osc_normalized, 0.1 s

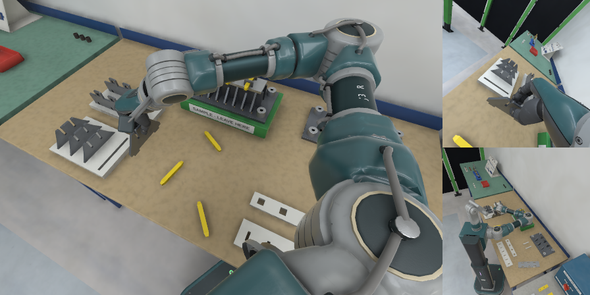R 500 -65 132, 9 6 -99, 87 49 10, 1, tips 15 39 124, 23 55 125, 7 54 125, -10 43 56, -22 42 51. Base. Head -35 56. Camera 112 -44 539, 46 -32 -83, -57 -82 0

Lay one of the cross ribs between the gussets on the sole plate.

[-0.084, -0.118, 0.029, -0.005, 0.001, 0.003, 1.00, 0.000, 0.000, 0.000, 0.000, 0.000, 0.000, 0.000, 0.000, 0.000, 0.000, 0.000, 0.000, 0.000, 0.000, 0.000, 0.000, 0.000, 0.000, 0.000, 0.000]
